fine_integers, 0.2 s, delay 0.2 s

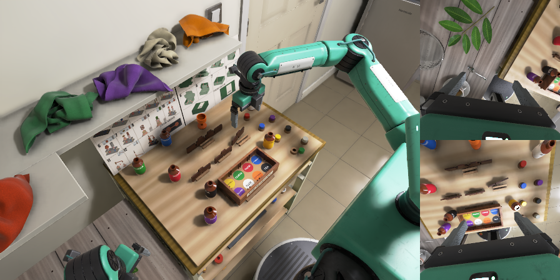R 573 -59 255, 0 0 -100, 0 -100 0, 110. L 419 526 222, 8 -15 -98, 28 -94 17, 110. Base. Camera 163 466 953, 47 -40 -79, -68 -74 -3
57326,-5935,25519,31404,-9,-33,11000,41932,52647,22156,29437,4358,840,11000,0,0,0

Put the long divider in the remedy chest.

57347,-5941,25499,31411,-9,-36,11000,43658,49159,17845,28956,4065,898,11000,0,-3,5
